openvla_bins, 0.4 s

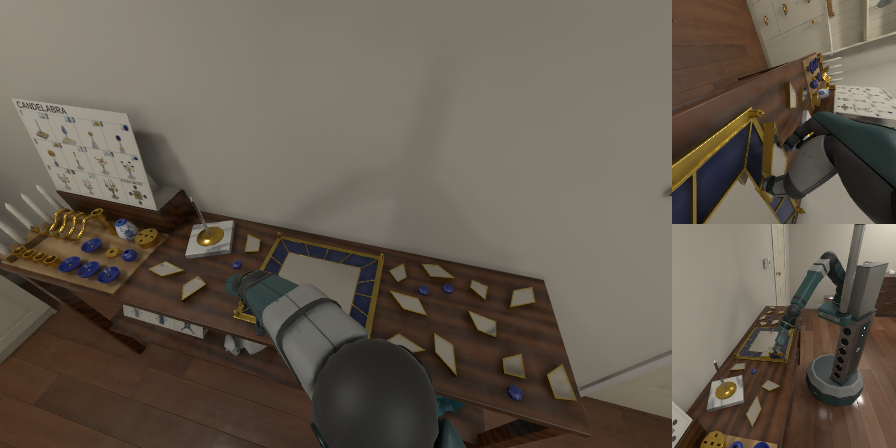R -222 176 746, 18 24 95, -96 -15 22, 26, tips 15 18 125, 15 74 126, 6 45 63. Base. Head 57 46. Camera 1514, 0 -70 -72

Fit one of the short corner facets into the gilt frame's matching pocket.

127 129 129 128 128 128 28 127 129 128 128 128 128 128 128 128 128 128 128 128 128
